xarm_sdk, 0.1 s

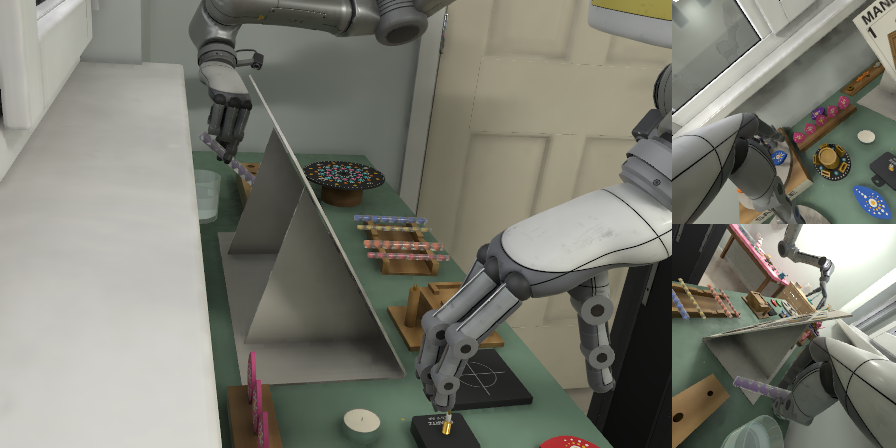R 629 -243 127, 13 20 -97, -31 94 15, 3, tips 16 36 134, 17 62 135, 7 49 68, -11 46 61. L 434 468 198, 0 0 -100, -100 0 0, 104, tips 9 10 133, 25 -112 135, 6 -113 135, -11 -113 131. Base. Camera 648 840 463, -18 -91 -38, -98 16 9
right.set_servo_cartesian([629.4, -242.6, 127.5, 171.0, 10.4, -163.6])
right.set_gripper_position(28)
right.move_thumb(16.1, 35.9, 134.0)
right.move_index(17.2, 62.4, 134.9)
right.move_middle(7.3, 48.6, 68.0)
right.move_ring(-10.8, 46.5, 60.6)
left.set_servo_cartesian([434.4, 468.1, 198.3, 179.9, -0.1, -90.0])
left.set_gripper_position(850)
left.move_thumb(8.8, 9.9, 133.1)
left.move_index(24.9, -112.5, 134.8)
left.move_middle(6.5, -112.5, 135.3)
left.move_ring(-11.4, -113.3, 131.3)
base.move(0.0, 0.0, 0.0)

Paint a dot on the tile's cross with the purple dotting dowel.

right.set_servo_cartesian([655.9, -221.2, 130.9, 172.1, 25.4, -158.8])
right.set_gripper_position(0)
right.move_thumb(16.9, 46.1, 131.1)
right.move_index(19.2, 53.4, 131.4)
right.move_middle(7.2, 48.7, 68.0)
right.move_ring(-10.8, 46.6, 60.6)
left.set_servo_cartesian([434.3, 468.2, 198.4, 179.9, -0.1, -90.0])
base.move(0.1, 0.1, 0.0)
